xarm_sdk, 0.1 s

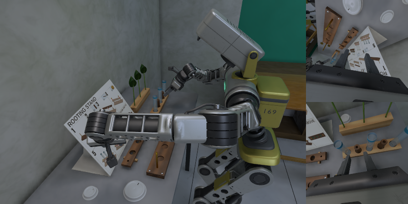R 431 -200 131, 65 2 -76, 2 -100 -1, 39. L 480 401 244, 22 -53 -82, 92 38 0, 48. Base. Camera 171 854 722, 27 -81 -52, -96 -29 -4
right.set_servo_cartesian([430.8, -199.5, 130.6, -179.5, -40.4, 0.9])
right.set_gripper_position(300)
left.set_servo_cartesian([479.8, 400.6, 243.6, 179.8, 35.2, 112.4])
left.set_gripper_position(368)
base.move(0.0, 0.0, 0.0)

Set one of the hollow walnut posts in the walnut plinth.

right.set_servo_cartesian([437.7, -198.7, 118.2, -179.9, -40.2, -0.3])
left.set_servo_cartesian([479.8, 400.5, 243.6, 179.8, 35.2, 112.4])
base.move(-0.2, 0.0, 0.0)
